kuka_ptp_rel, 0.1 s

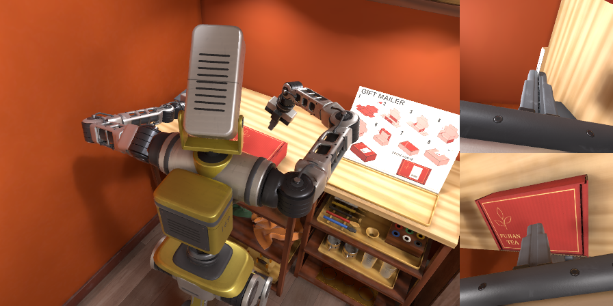R joints 94 14 -101 68 -72 65 -121, 542 13 161, 5 34 -94, -14 -93 -35, 0. L joints 30 73 -49 102 -22 -8 8, 565 334 176, 93 -30 -22, -23 1 -97, 0. Torso joints 402. Base. Camera -528 -335 1036, 66 33 -67, 44 -90 -2

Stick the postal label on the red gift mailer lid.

R: PTP_REL {A1 0.13, A2 -0.02, A3 0.07, A4 -0.03, A5 0.08, A6 0.15, A7 0.01}
L: PTP_REL {A1 0.35, A2 -0.94, A3 -1.28, A4 3.81, A5 2.08, A6 -4.35, A7 -2.88}
L: GRIP(0.0)
SET_torso({t1 -1.5})
